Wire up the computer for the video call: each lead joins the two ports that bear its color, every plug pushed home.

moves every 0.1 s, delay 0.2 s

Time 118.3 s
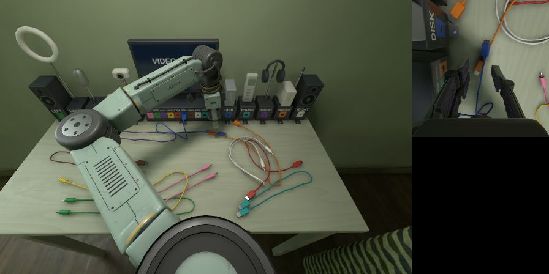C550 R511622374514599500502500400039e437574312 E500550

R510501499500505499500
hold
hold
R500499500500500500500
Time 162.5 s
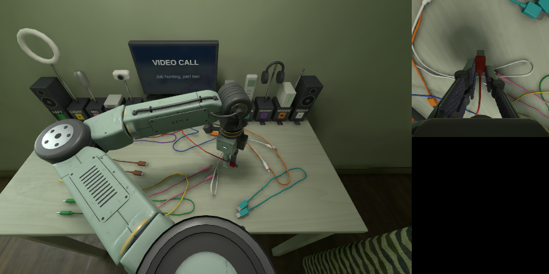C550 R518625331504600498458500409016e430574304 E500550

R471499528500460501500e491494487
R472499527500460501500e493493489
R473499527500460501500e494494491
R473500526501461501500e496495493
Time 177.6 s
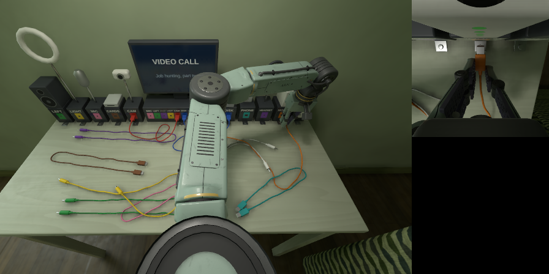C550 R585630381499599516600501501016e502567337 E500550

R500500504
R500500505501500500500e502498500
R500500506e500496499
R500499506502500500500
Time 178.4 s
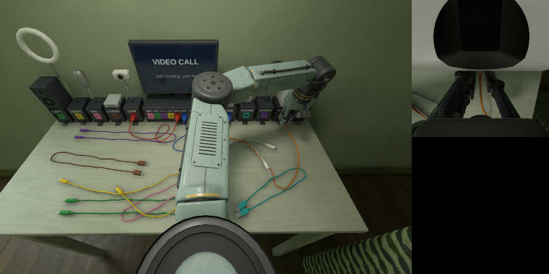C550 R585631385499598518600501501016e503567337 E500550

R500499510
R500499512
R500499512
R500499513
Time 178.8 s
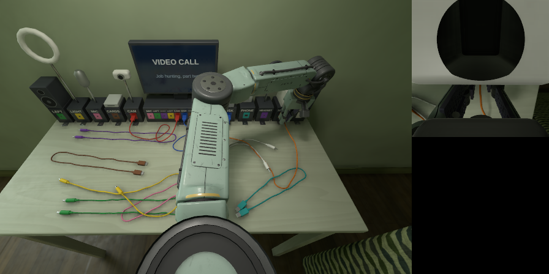C550 R585631386499598519600500501016e503567337 E500550

R500499515
R500499517
R500502500500500500500
hold
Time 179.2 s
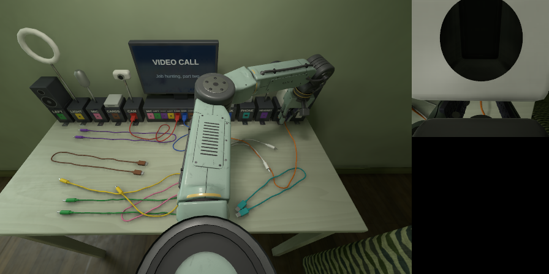C550 R585630387499599517600501501016e505568337 E500550

hold
hold
hold
hold
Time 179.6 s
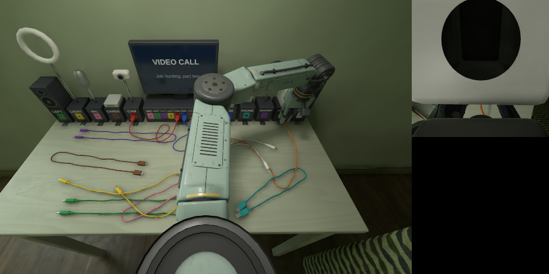C550 R585630387499598517600501501016e504568337 E500550

R500500500500500500500
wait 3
R500501499500500500510
R500500498500501500506
R500494497
R499487493499499500515
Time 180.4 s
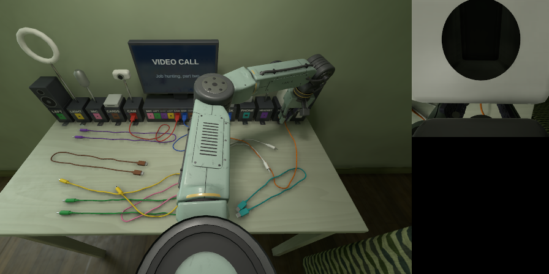C550 R585631387499598518600501502018e504568337 E500550

R494481482499496500500
R485479474499492500500
R467486479499486500500e465488497
R450495489498480500500e456490495
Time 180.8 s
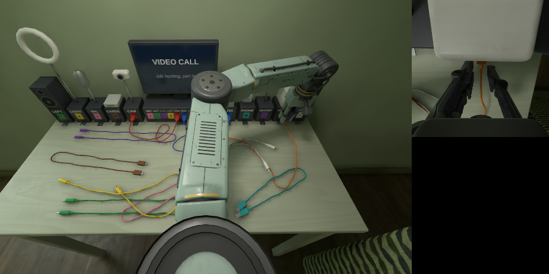C550 R584626383499599517600501503026e502566337 E500550

R441501496497475499500e452494493
R440502499496472499500e453498491
R441502499496471499500e455500489
R443502499496470499500e458500487
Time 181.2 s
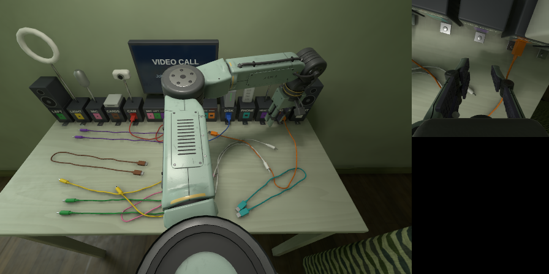C550 R566622377496599515596500530038e484561335 E500550

R443502500497470499500e459500485
R443501500498471498500e458500482
R442502499498472498500e459501480
R443502500498474498500e461501478
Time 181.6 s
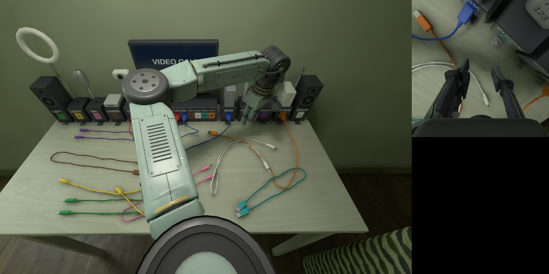C550 R541623376493599507574500567038e466561329 E500550

R446502500498478498500e465501478
R449501500499482499500e469500478
R463501500499489500500
R477500500499495500500
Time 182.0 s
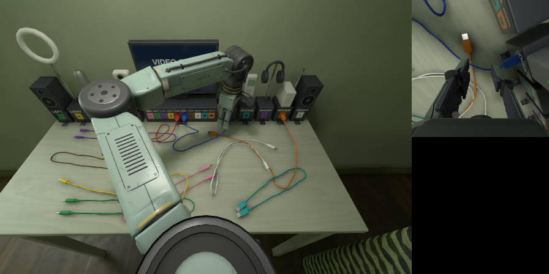C550 R517624376495600502543500590038e448562320 E500550

R490500500
hold
hold
hold
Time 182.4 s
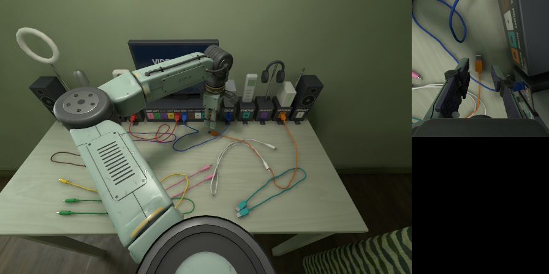C550 R506624376496600501534501594038e442562314 E500550

R499506500500499499488
R497513499500498499500
R496523499500497498500
R496528499499497497500
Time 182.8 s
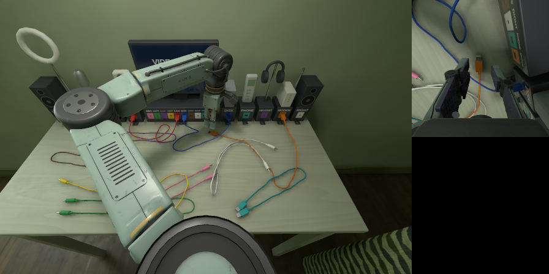C550 R506625376496600501533501594038e441563315 E500550

R497527499499498497500e495513497
R499520499
R500513499
R501507500
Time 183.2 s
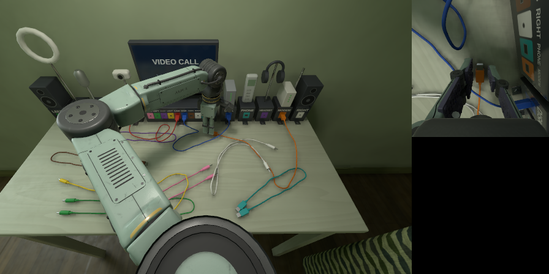C550 R504635376499600500530500596026e439569313 E500550

R505504499
R509501497
R512500496
R513500496
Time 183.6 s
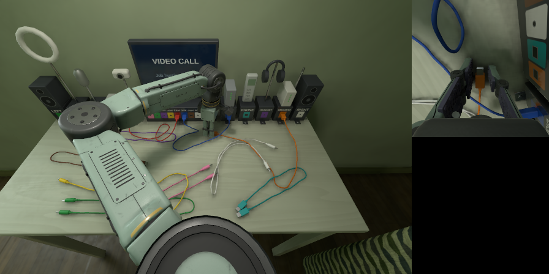C550 R505639375500600500529500596026e439570314 E500550

R513500496501500503500
R512500496502500504500
R508501498501500503500
R503501499500500501474
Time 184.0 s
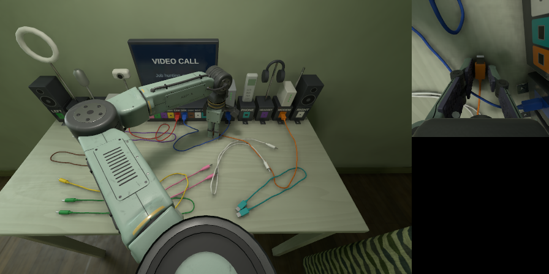C550 R510639374498600501529500596026e442570316 E500550

hold
hold
R500502500500500500500
hold
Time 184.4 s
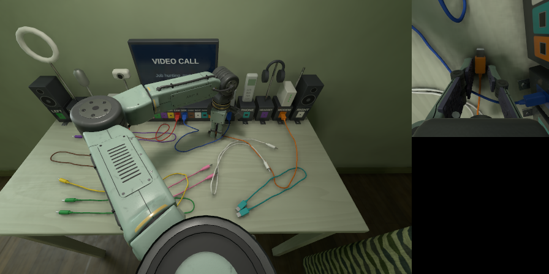C550 R512638373495600501530500596023e443569317 E500550

hold
hold
hold
hold
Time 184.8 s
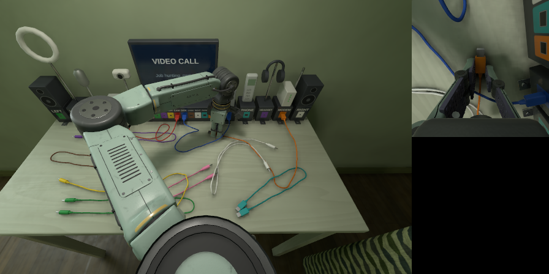C550 R512639373495600501530500595016e443569317 E500550

hold
R500493500500500500504
R500485500500502500500
R499479500500514500500e499488498
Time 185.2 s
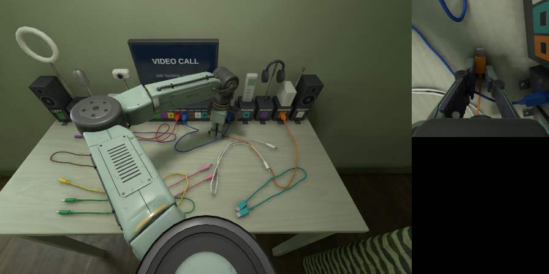C550 R512639373495600501530500596016e443569317 E500550

R499479501500528500500e499489498
R499482501500536500500e499492498
R499486501499539500500e499495498
R499488501500540500500
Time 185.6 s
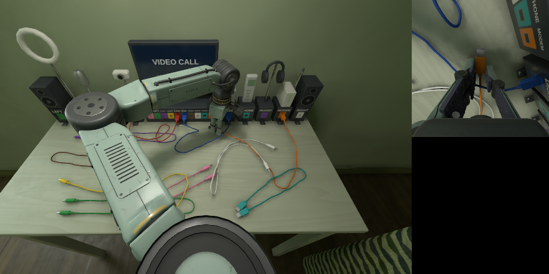C550 R512632373496600502549500587016e443566316 E500550

R498488502500541500500
R497488503500541500500e498498498
R494490506500540501500
R489501513500530500500
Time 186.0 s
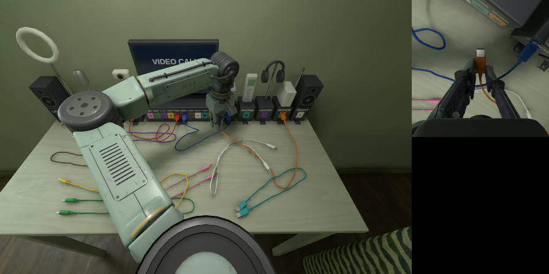C550 R511626374498600504589500546016e442565315 E500550

R486513518500518500500
R490518515500508500500
R497516509
R500510503
